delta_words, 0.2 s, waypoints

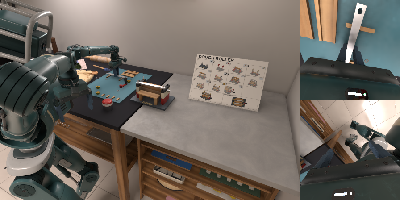R -288 440 622, 0 100 -1, -71 -1 -71, 110. L -270 645 1435, 0 100 0, -47 0 -88, 19. Base. Camera 1573, 0 52 85, 100 0 0

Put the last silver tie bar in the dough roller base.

R right 0 tipaway 0 L up 52 tipaway 0 close 19 B500500500
